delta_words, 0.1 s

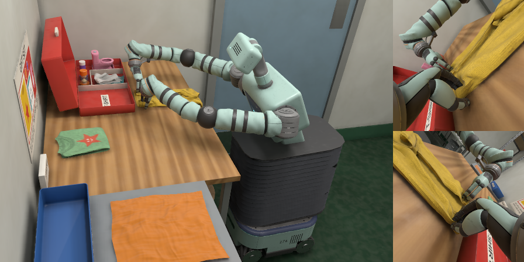R -223 871 1673, -3 100 -5, 28 -4 -96, 0, tips 13 35 103, 18 46 105, 3 44 104. L -177 875 1547, -14 98 12, 27 16 -95, 27, tips 13 -20 104, 17 -59 105, 4 -59 105. Base. Camera 1671, 4 55 84, 100 -7 0

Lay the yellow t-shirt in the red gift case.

R right 0t501512495i499491496m500498499 L right 0 close 6t500497500i500502500m500501500 B500500500
